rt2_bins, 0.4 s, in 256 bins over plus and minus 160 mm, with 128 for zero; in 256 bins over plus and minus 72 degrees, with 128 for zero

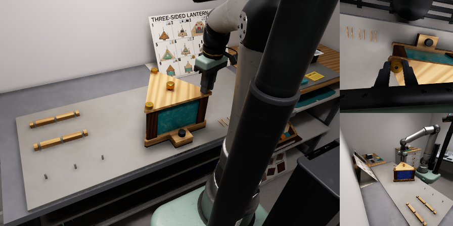R 350 -115 189, 0 0 -100, -24 97 0, 25. Base. Camera -210 366 660, 66 -40 -63, -48 -88 6

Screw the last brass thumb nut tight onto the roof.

0 128 128 128 128 128 114 221 128 128 128
